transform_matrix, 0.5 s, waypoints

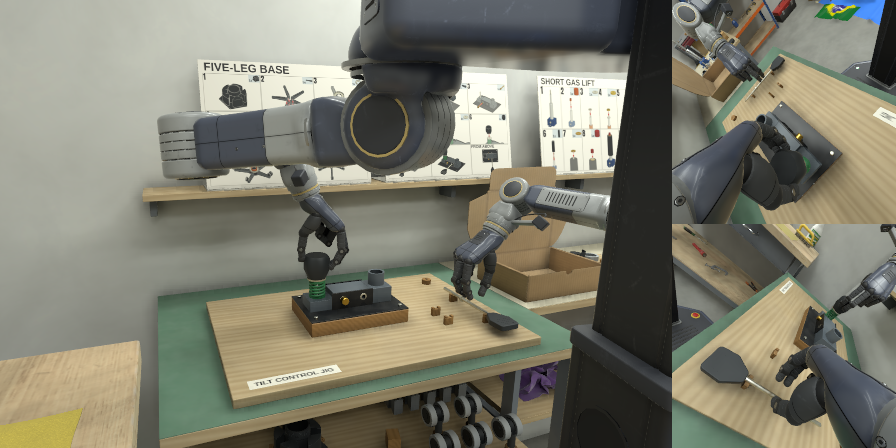R 485 -104 72, 0 -1 -100, -19 98 0, 21, tips 15 29 124, 23 65 125, 6 65 125, -10 41 66, -21 39 59. L 504 247 157, 1 25 -97, 3 97 25, 47, tips 13 -15 124, 24 -76 125, 6 -78 125, -10 -43 56, -22 -42 50. Base. Camera -419 366 448, 96 -16 -22, -17 -99 1
right matrix: -0.981 -0.194 -0.004 0.485 -0.194 0.981 -0.005 -0.104 0.005 -0.004 -1.000 0.072; gripper: 0.021; thumb: 0.015 0.029 0.124; index: 0.023 0.065 0.125; middle: 0.006 0.065 0.125; ring: -0.010 0.041 0.066; little: -0.021 0.039 0.059
left matrix: -0.999 0.029 0.014 0.504 0.032 0.968 0.249 0.247 -0.006 0.249 -0.968 0.157; gripper: 0.047; thumb: 0.013 -0.015 0.124; index: 0.024 -0.076 0.125; middle: 0.006 -0.078 0.125; ring: -0.010 -0.043 0.056; little: -0.022 -0.042 0.050
base: 0.000 0.000 0.000

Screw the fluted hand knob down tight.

right matrix: -0.981 -0.194 -0.005 0.486 -0.194 0.981 -0.004 -0.104 0.005 -0.003 -1.000 0.071; thumb: 0.015 0.028 0.124; index: 0.023 0.064 0.125; ring: -0.010 0.041 0.067
left matrix: -0.994 0.109 0.031 0.507 0.113 0.958 0.263 0.246 -0.001 0.265 -0.964 0.157; gripper: 0.032; thumb: 0.011 -0.047 0.116; index: 0.023 -0.059 0.122; middle: 0.007 -0.060 0.121; little: -0.021 -0.042 0.050
